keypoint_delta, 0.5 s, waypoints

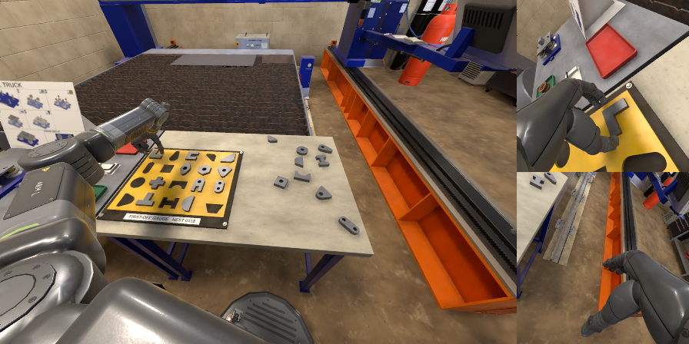R 487 328 86, 0 100 0, 34 0 94, 96, tips 15 -12 123, 21 106 124, 4 106 125, -13 107 122, -28 104 102. L -466 483 583, 0 100 0, 99 0 -11, 57, tips 16 -10 125, 24 -82 125, 7 -81 125, -10 -43 56, -22 -42 51. Base. Head 20 45. Camera 1390, -1 73 68, 100 1 0

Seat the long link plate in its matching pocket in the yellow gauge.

R500500499500500501500499501t500500500 L578479466499501476502501523t500501500i500498500m500497500r500502507l500502507 B500500500
